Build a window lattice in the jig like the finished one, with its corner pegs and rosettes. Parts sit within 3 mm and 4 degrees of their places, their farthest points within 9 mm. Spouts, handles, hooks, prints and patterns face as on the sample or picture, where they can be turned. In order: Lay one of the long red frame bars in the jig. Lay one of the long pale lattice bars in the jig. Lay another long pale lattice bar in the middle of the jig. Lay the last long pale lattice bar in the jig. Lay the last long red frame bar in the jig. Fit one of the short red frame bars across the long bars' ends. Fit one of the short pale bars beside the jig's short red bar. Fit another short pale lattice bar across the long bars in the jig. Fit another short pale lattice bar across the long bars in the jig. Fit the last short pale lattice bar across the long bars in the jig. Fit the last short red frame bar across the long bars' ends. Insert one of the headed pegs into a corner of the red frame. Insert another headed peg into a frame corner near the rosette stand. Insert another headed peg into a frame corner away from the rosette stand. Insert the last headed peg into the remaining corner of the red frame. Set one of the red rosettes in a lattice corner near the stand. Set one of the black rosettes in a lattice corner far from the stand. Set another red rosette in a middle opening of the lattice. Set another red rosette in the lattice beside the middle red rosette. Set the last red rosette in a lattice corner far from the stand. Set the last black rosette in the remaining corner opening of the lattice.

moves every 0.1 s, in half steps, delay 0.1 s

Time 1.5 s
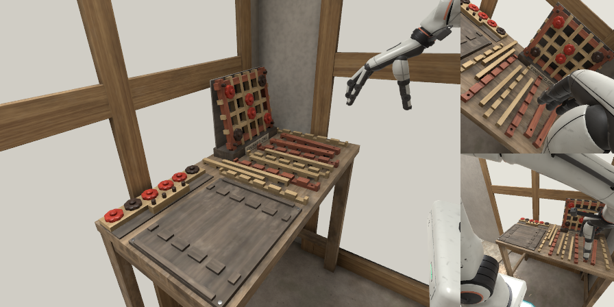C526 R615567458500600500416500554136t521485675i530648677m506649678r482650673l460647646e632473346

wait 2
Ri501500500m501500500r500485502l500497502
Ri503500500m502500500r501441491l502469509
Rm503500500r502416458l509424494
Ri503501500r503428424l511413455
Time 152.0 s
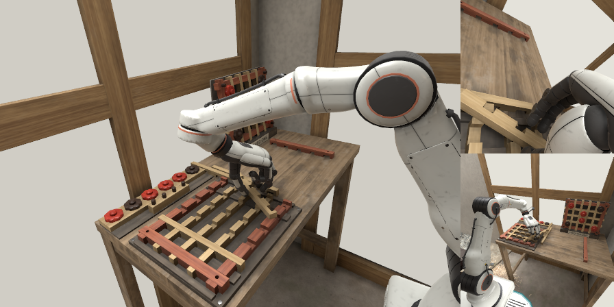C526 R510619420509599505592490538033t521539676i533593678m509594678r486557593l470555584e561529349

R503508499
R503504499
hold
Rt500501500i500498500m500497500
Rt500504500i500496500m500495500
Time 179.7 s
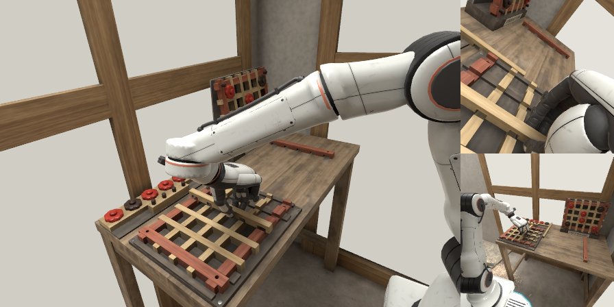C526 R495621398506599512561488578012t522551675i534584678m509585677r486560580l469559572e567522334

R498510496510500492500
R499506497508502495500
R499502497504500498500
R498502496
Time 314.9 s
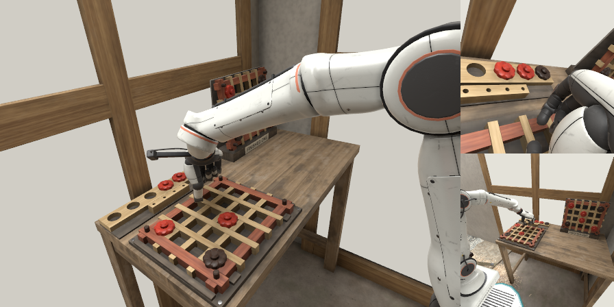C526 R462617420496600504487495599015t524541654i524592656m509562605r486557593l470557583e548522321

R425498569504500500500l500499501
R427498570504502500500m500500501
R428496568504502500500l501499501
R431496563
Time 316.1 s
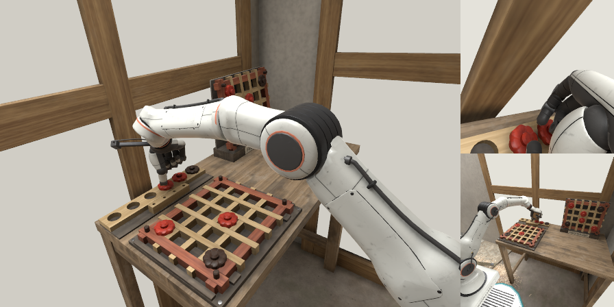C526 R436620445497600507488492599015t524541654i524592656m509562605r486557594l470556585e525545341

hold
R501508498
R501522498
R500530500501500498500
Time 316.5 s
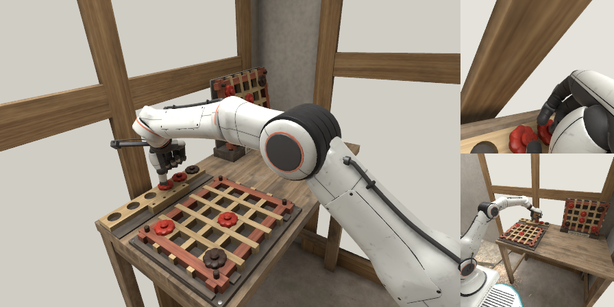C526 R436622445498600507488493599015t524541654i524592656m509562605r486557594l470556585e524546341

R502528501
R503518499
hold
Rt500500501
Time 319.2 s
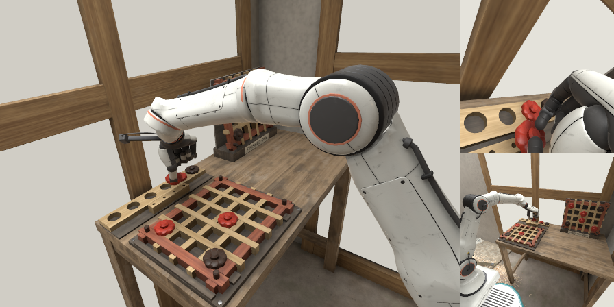C526 R451612429496600508489492599004t524547654i525583657m509562595r486559585l469558576e540527327

R575500427496500502500i501496498m500501497r500501498
R574500429t501505498i501495498m500500496r500501497l500501497
R573498430497500501500m500501496r500501497
R571498429497500501500m500501497r499501497l500501498
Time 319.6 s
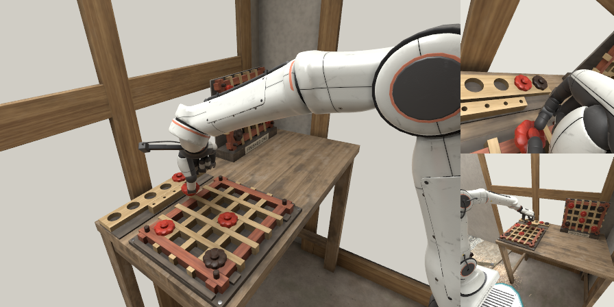C526 R467612413493599507489492599004t525547655i526583657m509563591r486560582l469559574e556518313

R567504436
R556510446496500500500l501501499
R536520466
R516526486
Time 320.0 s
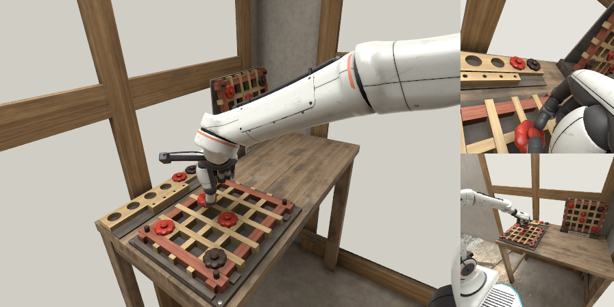C526 R479615401492599506489493599005t525547655i526583657m509564590r485561580l469560573e567514304

R505520496
Rt500504498i500496498r500501499
R500500500t500502499i500498499m500499502r500500501l501499501
Rm500499504r500499503l501498503
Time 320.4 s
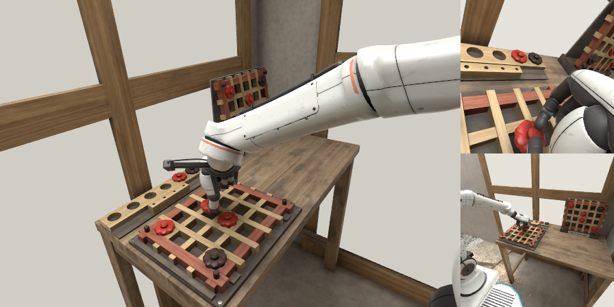C526 R479617401492600505489494599005t524547655i526583657m509564590r485561580l469560573e566515305

Rm500499504r500498504l501498504
R500502500500498500500m500499504r500499503
R502506501499498497500
R502510501
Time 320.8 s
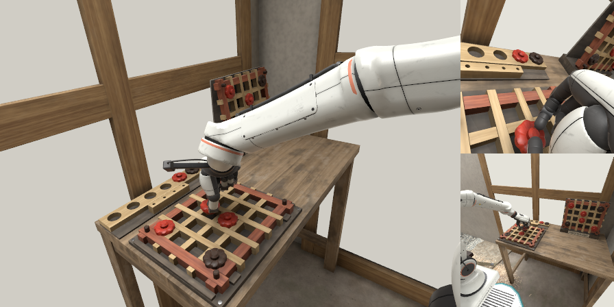C526 R479618401493600505488494599004t524547655i526583657m509562595r486559584l469557576e566515305

R500510500
R500508500
R500508500
R503508499
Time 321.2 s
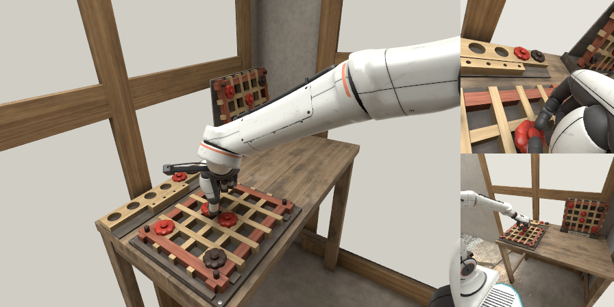C526 R479620401494600505488494599004t524547655i526583657m509562595r486559584l469557576e565515306

R503508499
R503504499
R501502498502500501500
hold
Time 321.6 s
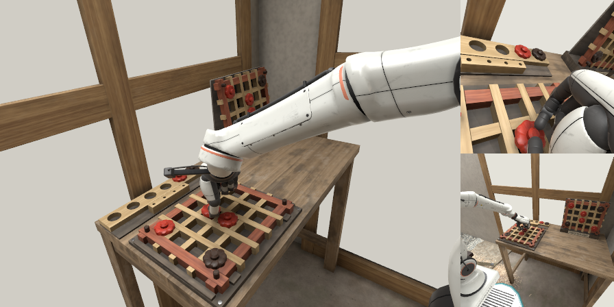C526 R479621401494600505488494599004t524547655i526583657m509562595r486559584l469557576e564515306

R500500500
hold
hold
R503498499
R503500499500502500500
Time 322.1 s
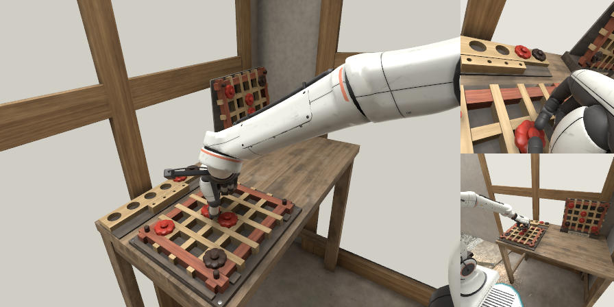C526 R479622401493600506488494599004t524547655i526583657m509562596r486559584l469557576e564515306

R503502499
R503506499
R503508499
R501508498
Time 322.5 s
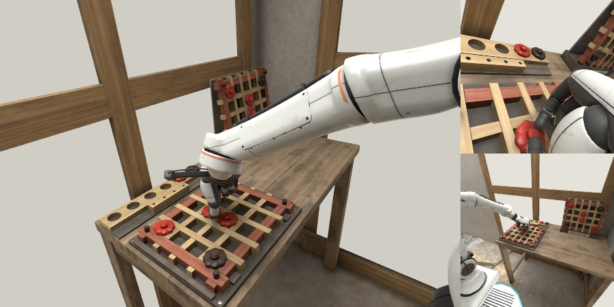C526 R479623401493600506488494599004t524547654i526583657m509562596r486559584l469557576e564515306

R501512498t500503499r500500501l501500501
R501514498i500497499l501500500
R503514499m500501498r500500499
Rt501504499r500500498l500501498
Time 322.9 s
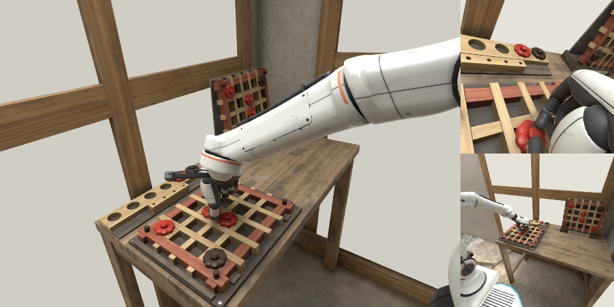C526 R479623401493600506488493599005t524547654i526583656m509563594r486559584l469558576e564515307

R503514499498500499500
hold
Rl501500500
R501512498t500503500
R501508498t500501500i500499500l500500501
R501502498t500499500i500501500l499500500
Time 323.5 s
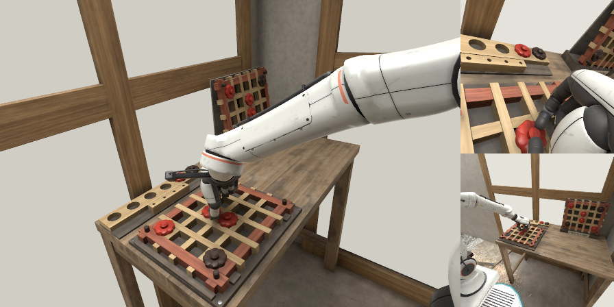C526 R479623401493600506488494599005t524547654i526583656m509563594r486559583l469558575e564515307

R503498499t500498500
R503492499t500497500i500502500
R499476502t500497500i499503500l501500500
R495464508t500495500i499508500m500499504r500499503l501499503
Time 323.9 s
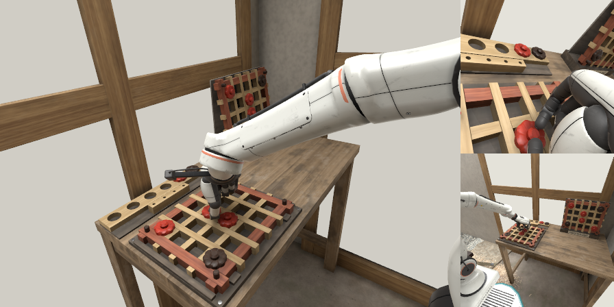C526 R479621401493600505488494599009t524544654i525585656m509563594r486559583l468558575e564515306

R480470532t500497500m500499507r500497505l502498504
R465486558501500498500t500498501m499500508r500497505l501499503
R453496577m499500507r500498505l500500502
R451498585501500498500r500500503l500500502
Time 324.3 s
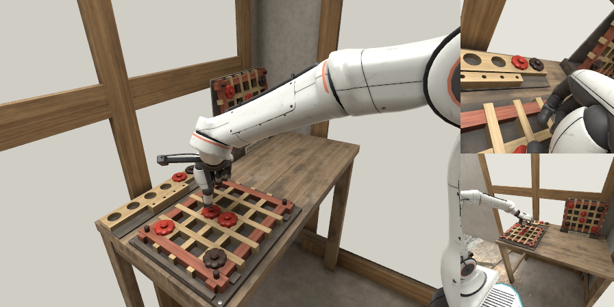C526 R472617413495600505488494599015t524541654i525592656m509562602r486556589l469557579e557517313

R448500588r500500503l500500502
R447500587503502499500m500500502r500500502l501500502
R448498588r500501502l501500502
R447498587504500500500r500501502l501500502
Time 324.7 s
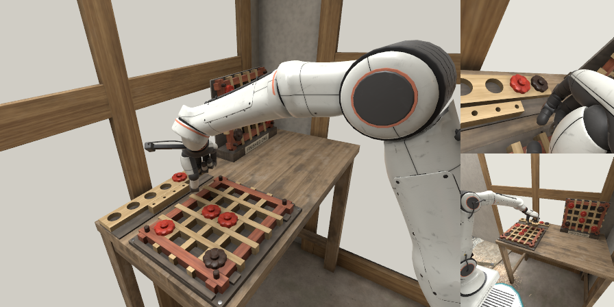C526 R459617435497600505489494599015t524541655i525592656m509562605r486557593l470556582e544526328

R447498587504500500500l500500502
R448498585504500500500l500499502
R454498580504500500500
R457500570504500500500
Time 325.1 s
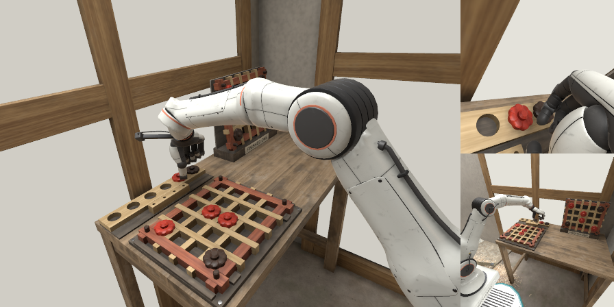C526 R450617451498600506488494599015t524541655i525592656m509562605r486557594l469556584e532540342

R472512548
R486522526
R496514510
R499502502
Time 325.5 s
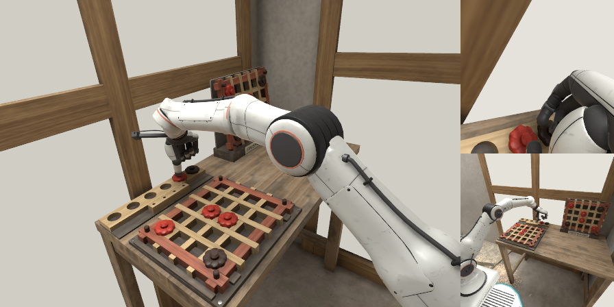C526 R446621458498600507488493599015t524541655i525592656m509562605r486557594l469555584e527548347

hold
hold
hold
hold
R504498498
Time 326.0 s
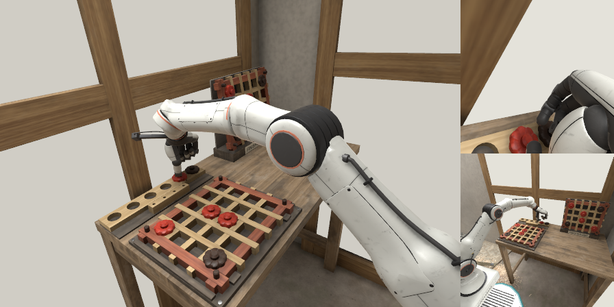C526 R445620459498600508488492599015t524541655i525592656m509562605r486557594l469555584e527548347

hold
hold
R501498498
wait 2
R501512498499500497500
R501526498498500496500
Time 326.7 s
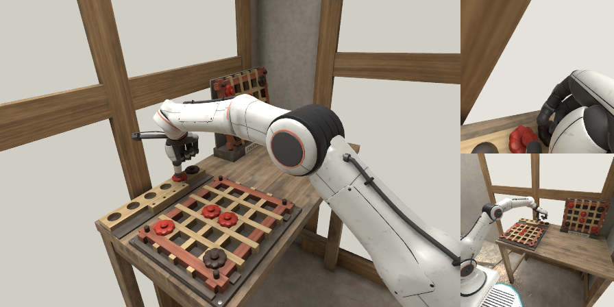C526 R446622458499600507488493599015t524541655i525592656m509562605r486557594l469555584e527548347

R499532497
R501522498
R502510497
hold
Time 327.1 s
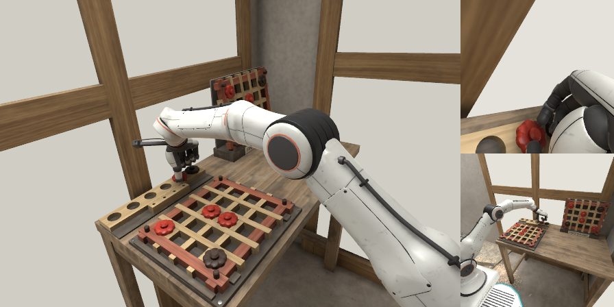C526 R446627458499600507488493599014t524541654i525592656m509562605r486557594l469555584e527549348

hold
Rt500502500i500498500
Rt500504500i500496500
Ri500496500
Ri500495500
R502498501t500502500i500495500
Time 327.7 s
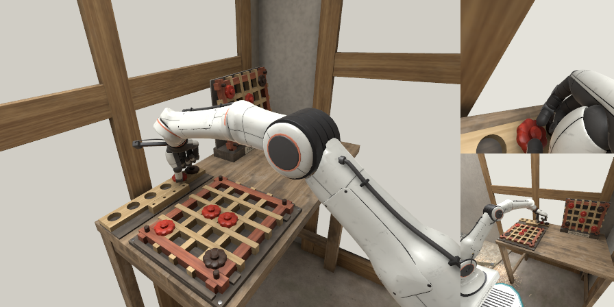C526 R446627458499600506488494599008t524545654i525588656m509562605r486557594l469555584e526549348

Rt500502501
Rt500502501i500495500
Rt500503500i500495500
Rt500499500i500499500
Rt501501499i501498498m500500499r500500499l501500499
Rt501502499i501497498m500500496r500500496l501501497
R501490498t501503499m500500495l501501496
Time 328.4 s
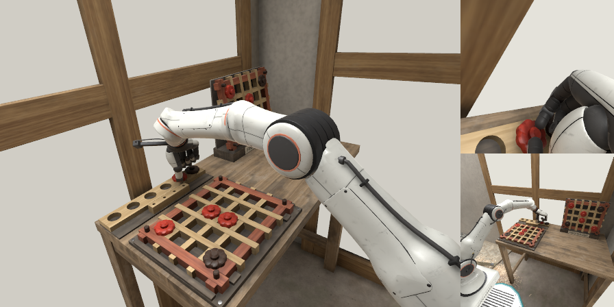C526 R446627458499600507488493599005t524547654i526584656m509562605r486557593l470555584e527550348

R501478498t500504499i500496499m500500495r500500496
R501470498m500500495r500500496l500501497
R501464498t500504499i500496499m500500496r500500496l500501497
R501452498t501505498i501495498m500500496r500501496l500501497
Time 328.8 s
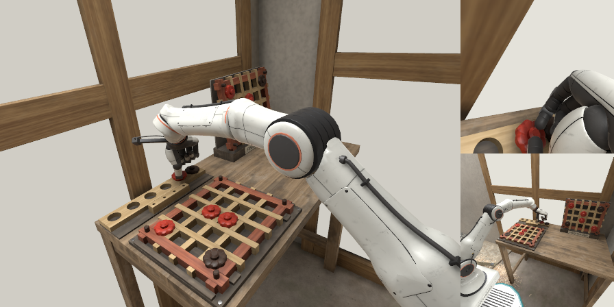C526 R446622458499600507488493599004t524547655i525583657m509562597r486557587l470557579e527549347

R509442494m500500496r500501496l501501497
R537452476499500502500t500504499i500497499m500500496l500501497
R565468458t500503499i500498499m500501498r499502498
R584484447m500501501r499502500l500499500
